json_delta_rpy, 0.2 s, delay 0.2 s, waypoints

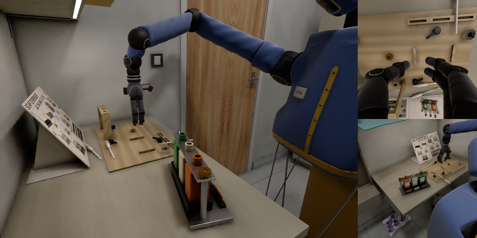R 796 -292 115, 0 1 -100, -18 98 1, 36, tips 0 -30 177, 15 29 178, -15 29 178. Base. Camera 752 592 401, -17 -93 -31, -98 18 0

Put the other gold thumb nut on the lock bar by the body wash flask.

{"arm": {"position": {"x": 29.2, "y": -91.6, "z": -40.0}, "rotation": {"roll": -0.1, "pitch": -0.4, "yaw": 8.3}, "grip": 0.23, "thumb": {"thumb_x": 0.0, "thumb_y": 0.2, "thumb_z": -0.5}, "index": {"index_x": 0.0, "index_y": 0.3, "index_z": 0.1}, "middle": {"middle_x": 0.0, "middle_y": 0.3, "middle_z": 0.0}}, "base": {"forward": 0.2, "left": 0.0, "turn_left": -0.1}}
